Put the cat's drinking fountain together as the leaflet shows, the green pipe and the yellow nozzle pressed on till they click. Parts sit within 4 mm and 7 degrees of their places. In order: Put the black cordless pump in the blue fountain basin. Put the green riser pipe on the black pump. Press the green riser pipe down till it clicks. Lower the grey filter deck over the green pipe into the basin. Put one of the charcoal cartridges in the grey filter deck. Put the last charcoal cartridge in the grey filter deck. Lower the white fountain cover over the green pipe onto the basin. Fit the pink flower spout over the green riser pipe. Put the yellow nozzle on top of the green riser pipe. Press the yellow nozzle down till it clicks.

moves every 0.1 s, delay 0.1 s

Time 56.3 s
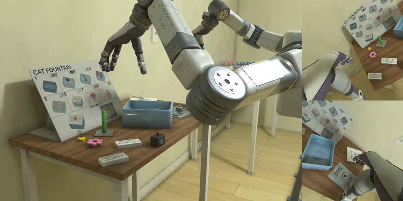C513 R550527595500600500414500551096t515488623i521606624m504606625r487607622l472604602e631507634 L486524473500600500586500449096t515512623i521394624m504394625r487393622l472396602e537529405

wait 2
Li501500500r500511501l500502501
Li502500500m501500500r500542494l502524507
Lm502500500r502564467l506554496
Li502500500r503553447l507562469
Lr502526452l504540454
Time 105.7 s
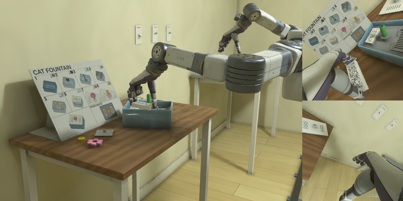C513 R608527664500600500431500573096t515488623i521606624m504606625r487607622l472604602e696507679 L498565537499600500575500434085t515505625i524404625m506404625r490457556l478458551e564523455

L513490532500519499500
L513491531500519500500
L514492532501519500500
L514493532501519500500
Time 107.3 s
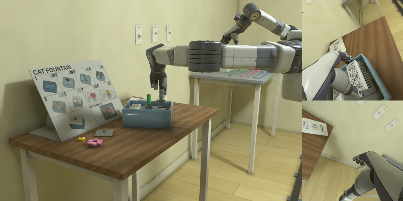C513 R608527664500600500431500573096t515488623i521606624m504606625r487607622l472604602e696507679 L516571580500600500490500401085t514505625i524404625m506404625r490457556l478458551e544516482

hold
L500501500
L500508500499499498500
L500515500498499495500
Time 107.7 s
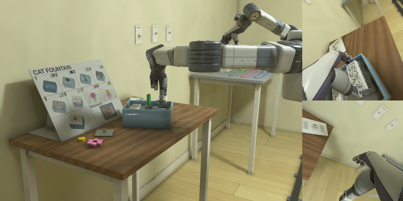C513 R608527664500600500431500573096t515488623i521606624m504606625r487607622l472604602e696507679 L516572580501600500490500400085t515505625i524404625m506404625r490457556l478458551e544517482

L500518500498499495500
L501517500498499496500
L500511500
L500506500
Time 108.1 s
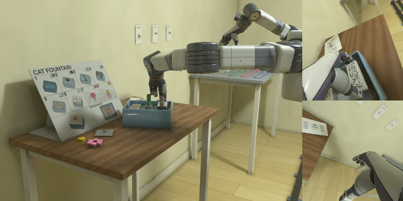C513 R608527664500600500431500573096t515488623i521606624m504606625r487607622l472604602e696507679 L517579580507600497491497400085t515505625i524404625m506404625r490457556l478458551e543518485

L499503502
L498503504
L499504502502500504500
L502504499504500507500
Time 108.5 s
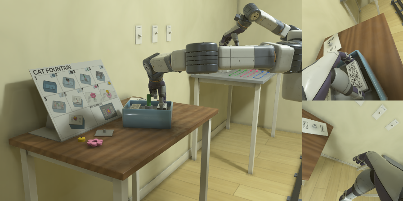C513 R608527664500600500431500573096t515488623i521606624m504606625r487607622l472604602e696507679 L516581581505600498491498400085t515505625i524404625m506404625r490457556l478458551e543518485

L503502498504500506500
L501501499
L500501500500500500500
Lt501483502
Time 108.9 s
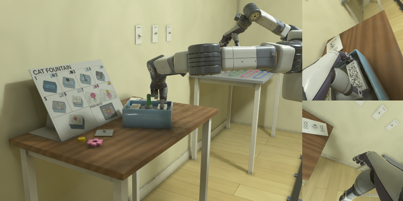C513 R608527664500600500431500573096t515488623i521606624m504606625r487607622l472604602e696507679 L517581580499600501491501400085t515505625i524404625m506404625r490457556l478458551e544519482

L500500500t501487502i499507501m500507500
L500499499t500496501i500502500m500502500
Lt500501500i500499500m500499500
L500498500t500503499i500497500m500497500
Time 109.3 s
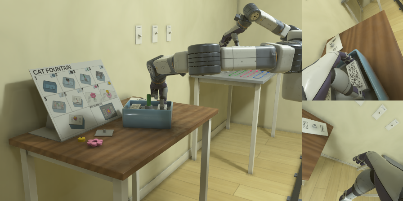C513 R608527664500600500431500573096t515488623i521606624m504606625r487607622l472604602e696507679 L517581580500600501491501400088t515506625i524404625m506403625r490457556l478458551e544519482

L500496500t500504499i500495500m500495500
L500486501t500505499i500491499m500489500r500502504l500502504
L499476504500499500500m500492500r500501503l500501503
L495472517501494501500i500496499r500502507l501502506e496490510
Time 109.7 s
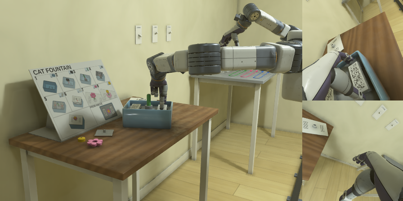C513 R608527664500600500431500573096t515488623i521606624m504606625r487607622l472604602e696507679 L516576581500600501492501400096t515511623i524394624m506394626r490458559l478460553e544518482

L491476531502489501500r500501504e492488520
L488484542503487501500r500500504l500500503e489488530
L486493547503486501500r500500502l500500502
L486498549503485501500r500500502l500500502
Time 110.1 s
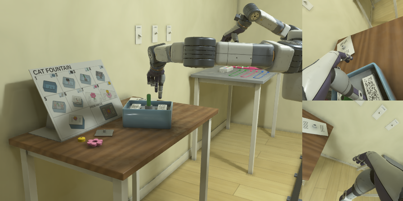C513 R608527664500600500431500573096t515488623i521606624m504606625r487607622l472604602e696507679 L511568597498600504510505401096t515512623i524394624m506393625r490459563l478460557e540513494

L486502549503485501500r500500502
L486504549503485502500r500500502
L486506549503485502500r500501501e495494548
L486507549503485501500r500501501e498495549
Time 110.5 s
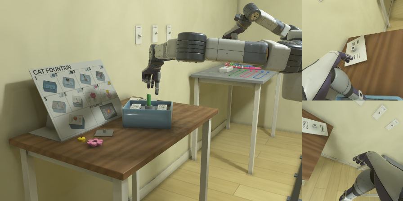C513 R608527664500600500431500573096t515488623i521606624m504606625r487607622l472604602e696507679 L505569618495600508531509405096t515512623i524394624m506393625r490459566l478460559e537511513

L486507549503485502500e501497550
L486509548503484502500e504500551
L486509548503484502500e507504554
L486511548503485502500e511508555
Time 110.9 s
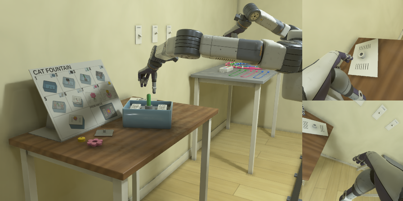C513 R608527664500600500431500573096t515488623i521606624m504606625r487607622l472604602e696507679 L499572638492599510552513415096t515512623i524394624m506393625r490460566l478460559e538511535

L486512548503485502500e516512556
L486512548504485502500e521515560
L487513546503486502500
L489512537502489501500
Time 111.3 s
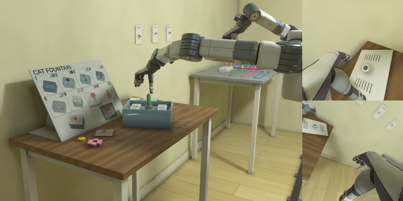C513 R608527664500600500431500573096t515488623i521606624m504606625r487607622l472604602e696507679 L493577659488598513568518429096t515512623i524394624m506393625r490460566l478460559e547517560

L492511527501493501500
L495507513
hold
hold
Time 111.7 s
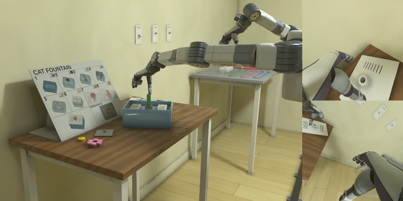C513 R608527664500600500431500573096t515488623i521606624m504606625r487607622l472604602e696507679 L491580666486598513572519433096t515512623i524394624m506393625r490460566l478460559e555524571

L500501500
hold
hold
hold
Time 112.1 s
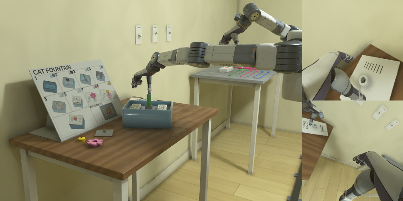C513 R608527664500600500431500573096t515488623i521606624m504606625r487607622l472604602e696507679 L491580666486598513572519433096t515512623i524394624m506393625r490460566l478460559e555524571

hold
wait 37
L500513500t500494501i500505501m500504500
L500525500t500484501i500516501m500512499
L500530500t500484501m500512500
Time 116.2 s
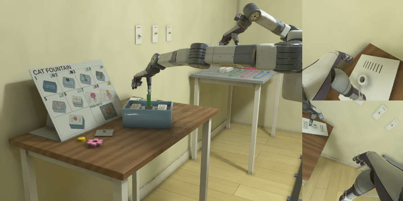C513 R608527664500600500431500573096t515488623i521606624m504606625r487607622l472604602e696507679 L492585666486598513572519433092t515506624i524400625m506398625r490460566l478460559e556527572

L499525500t500487500i500513500m500512500
L500518500t500487500i500512500m500513500
L501511500t500485500i500513500m500512500
L500505500t500485500i500512500m500512500
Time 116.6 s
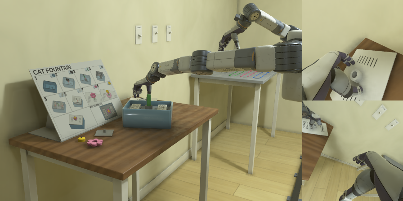C513 R608527664500600500431500573096t515488623i521606624m504606625r487607622l472604602e696507679 L492593666486598513572519433057t515488624i524418625m506414625r490460566l478460559e559533575

Lt500488500i500512500m500512500
Lt500491500i500512500m500512500
Lt500492500i500512500m500512500
Lt500491500i500505500m500512500
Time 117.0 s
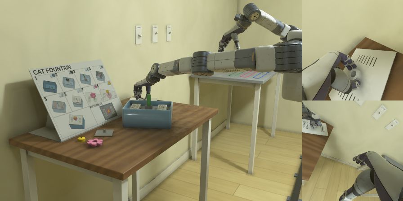C513 R608527664500600500431500573096t515488623i521606624m504606625r487607622l472604602e696507679 L491594666486598513572519433031t515476625i524432626m506428625r490460566l478460559e559533575

Lt500499500i500501500m501500500
Lt501493498i499504499m500500499r500500498l501500499
Lt502486495i498508497m500503497r500500497l501500497
Lt502484495i498509497m500506497
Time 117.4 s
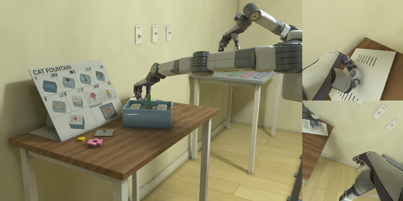C513 R608527664500600500431500573096t515488623i521606624m504606625r487607622l472604602e696507679 L491594666486598513572519433027t515474624i524432626m506431625r490460564l479460558e559534575

L500500500t502482495i499512497m500509497r500500497
L500497500m500508498r500500497l500500498
L500486500l500500498
L500473499501499500500i498511497r500500497l500499498
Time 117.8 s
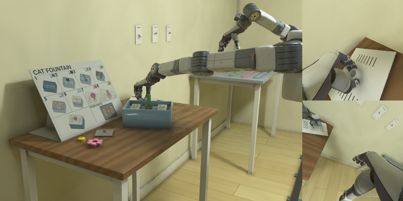C513 R608527664500600500431500573096t515488623i521606624m504606625r487607622l472604602e696507679 L492592666486598512572519433025t515474624i524434625m506432624r490460561l479460555e558532574

L500460495501493500500e484465487
L501455490500486500500r500499497l500499498
L503454484500483500500
L504458478500481500500
